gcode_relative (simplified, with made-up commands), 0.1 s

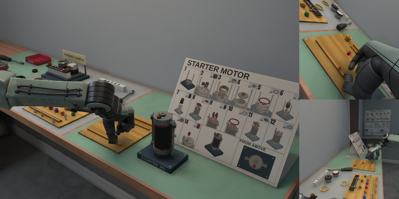R 557 170 29, 1 9 -100, 17 98 10, 4, tips 22 39 128, 24 73 131, 7 52 89, -13 49 80. Base. Camera 764 -689 580, -10 90 -42, 99 11 -1

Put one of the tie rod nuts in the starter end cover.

G91 G1 X-0.4 Y0.1 Z-6.4 A0.0 B0.0 C0.0 S4.5
